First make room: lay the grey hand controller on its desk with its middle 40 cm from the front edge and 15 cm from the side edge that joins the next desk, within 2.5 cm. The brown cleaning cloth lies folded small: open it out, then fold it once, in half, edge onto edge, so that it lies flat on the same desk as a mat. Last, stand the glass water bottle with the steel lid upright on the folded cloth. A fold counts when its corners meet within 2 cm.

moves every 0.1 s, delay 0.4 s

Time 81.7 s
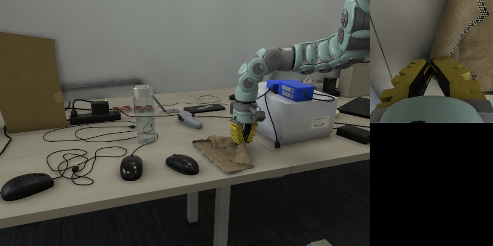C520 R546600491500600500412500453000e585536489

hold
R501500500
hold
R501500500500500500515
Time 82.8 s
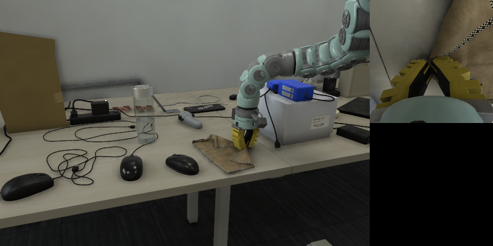C520 R547604492500600500412500453007e586538488

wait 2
R499500500
R498501499
R500501500
R507501503
R513496507
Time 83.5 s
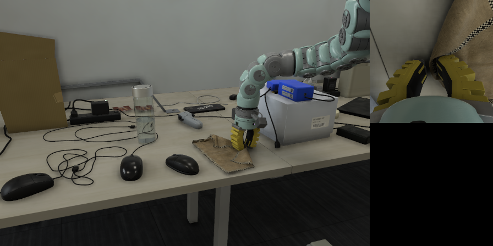C520 R547604492500600500412500453017e586538488

R514488508
R509482505500501500500e511493503
R501480500500504500500e504496500
R493482494499509500500e497497499
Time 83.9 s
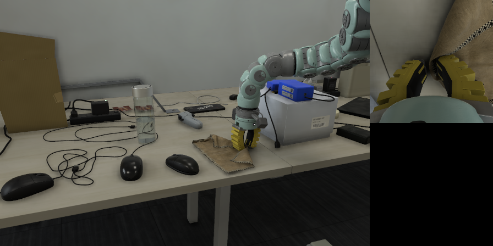C520 R548604492500600500412500453017e586538488

R488486490500514500500e490498498
R485490488500517500500e487499497
R484493486500519500500e485501495
R484493484499519500500
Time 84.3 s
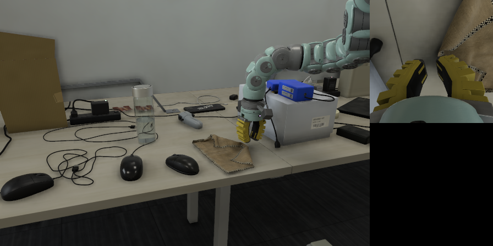C520 R551596493500600500409500458017e590535489

R483492484500519500500
R484492485500519500500e484499495
R484493485500519500500e484496497
R486494486500518500500e484495498
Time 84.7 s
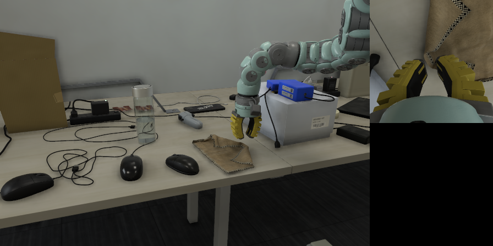C520 R546593488500600500402500479017e587535488

R487494487499516500500e485495498
R490495490499512500500e489495499
R494497495
R498499499500502500500
